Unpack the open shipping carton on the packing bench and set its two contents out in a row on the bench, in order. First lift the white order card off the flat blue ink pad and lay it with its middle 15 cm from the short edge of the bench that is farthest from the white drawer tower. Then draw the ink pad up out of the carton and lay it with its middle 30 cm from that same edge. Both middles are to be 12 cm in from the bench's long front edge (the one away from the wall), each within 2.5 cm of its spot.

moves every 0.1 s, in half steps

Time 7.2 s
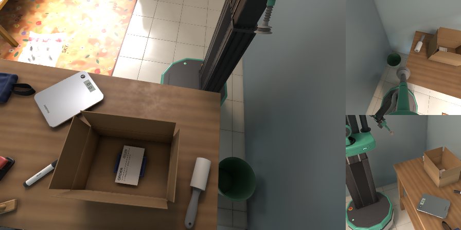C566 R567579347507585449402496479040e554458431

R498498503
R488502497
R473508486501498503500
R455514474503496507500
R437520462503496509500
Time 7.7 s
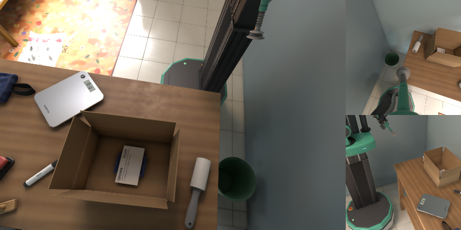C566 R560581343506586450403493477040e554459428

R423526453504494512500
R416526450504494512500
R413526450504494512500
R411528449503494514500
R414528449503496514500
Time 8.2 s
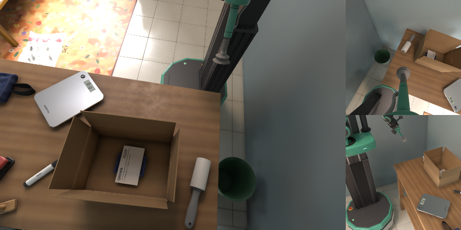C566 R538589328499589454406483471040e547465411

R414528449504496515500
R412528447504494515500
R412528447503494514500
R411528449503494514500
R413528450503494514500
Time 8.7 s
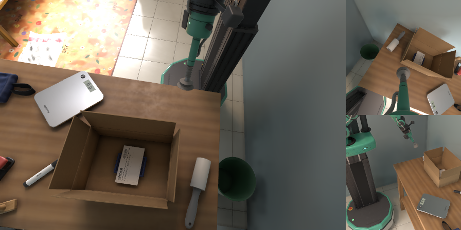C566 R515597313490590457410473465040e537475396

R411528449501496513500
R414528449499498512500
R416528450495498511500
R414528449493500510500
R414528449493500510500
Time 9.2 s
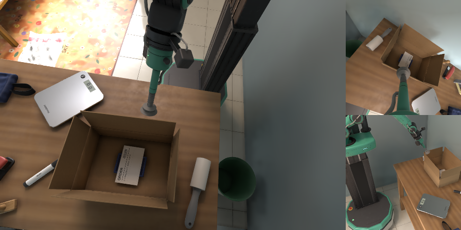C566 R494604300484588456414466463040e527491386

R417528448493502510500
R432524458501502506500
R453518473514500497500
R471510485523500491500
R485504494524502490500
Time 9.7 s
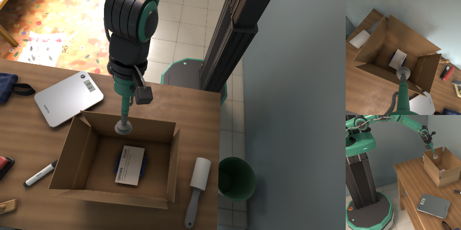C566 R478611289484593465413470460040e519510379

R492500497517502492500
R496500499512500493500
R499500502507500497500
R502498504503500499500
hold
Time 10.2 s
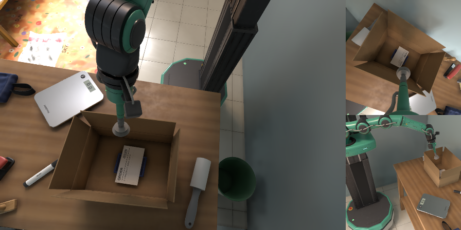C566 R477611288488596474412477458040e518523376

hold
hold
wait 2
R503496507
hold
hold
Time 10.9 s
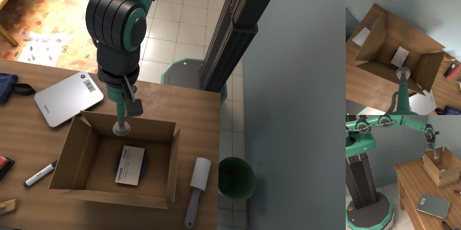C566 R477611288488596473412477458040e518522377

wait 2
R502502504
R502512504e501524498
R502528504e501540498
R502542504e501552498
R501552503e501560498
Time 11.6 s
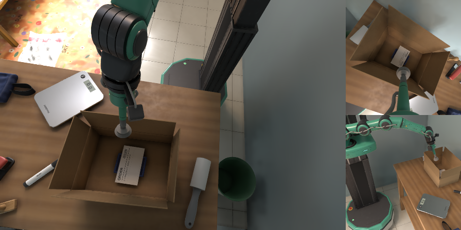C566 R477617288488596474412477458040e518528376

R502550504e499558497
R501542506e501552498
R501540503e500552500
R502536504e501548498
R502530504e501542498
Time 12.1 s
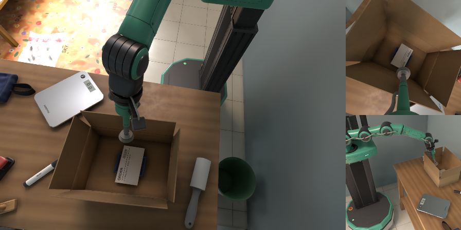C566 R477629289488596474412477458040e518540376

R502534504e501546498
R501536503e500548500
R501526503e500540500
Re500526500
R502500504
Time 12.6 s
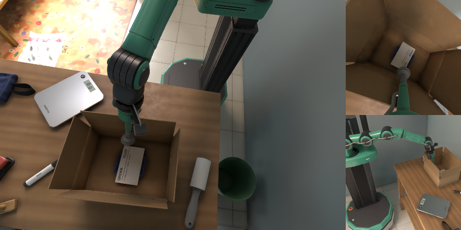C566 R477637288488596473412477458040e518548376

hold
hold
hold
R503510509501500498500
R505520513504500498500
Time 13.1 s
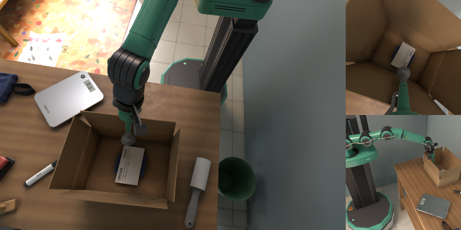C566 R477638289488596474412478458040e518548376

R508524517506500499500
R506518519506500499500
R506510523504500498500
R504502527505500496500
R505500532507500497500
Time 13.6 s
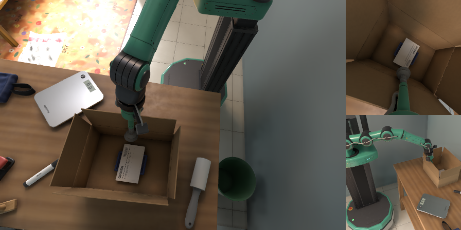C566 R478642293490597478412481457040e518548377

R504500537509500497500
R506498545509500497500
R507498553508500496500
R506498555
R507500551503500499500
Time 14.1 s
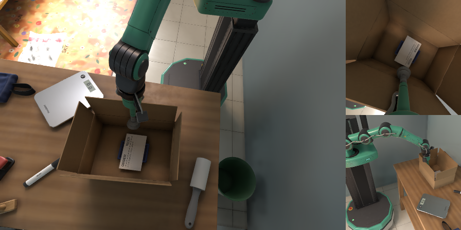C566 R479642305493599485411487456040e517538380

R506498538503500499500
R505498528
R501498516
hold
hold
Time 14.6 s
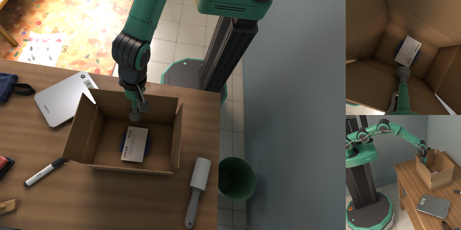C566 R480642311493599486411487456040e517533382

hold
hold
hold
R500498500
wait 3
R501500484496500502500
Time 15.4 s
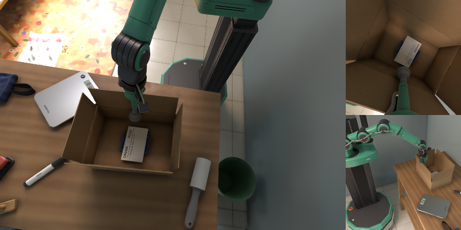C566 R480642311493599486411488456040e517533381

R500504464493502503500
R501512445491504503500
R502524433489504505500
R502548441489502505500
R501568460489502505500
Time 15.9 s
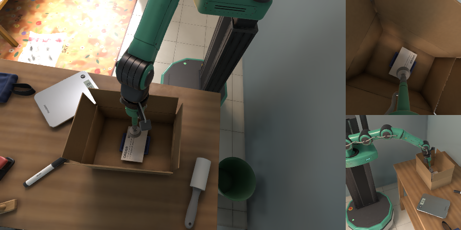C566 R480646298490597480411482459040e518547377

R501568477491502503500
R500552486492502502500
R500536493
R499524497496500502500
R498516499
